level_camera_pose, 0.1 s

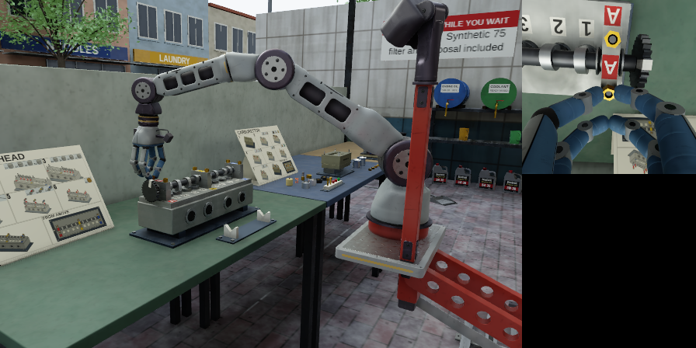R -342 244 1165, -6 100 3, -46 0 -89, 9, tips 18 -12 146, 18 13 147, -18 6 144, -18 -7 144. Base. Camera 441, 0 20 98, 100 -2 0
R414561541494600503454500411009t500500500i500500500m500500500r500500500 B500500500

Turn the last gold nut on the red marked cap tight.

R416561543497600506415500447000t500507497i500491496m500497499r500503498
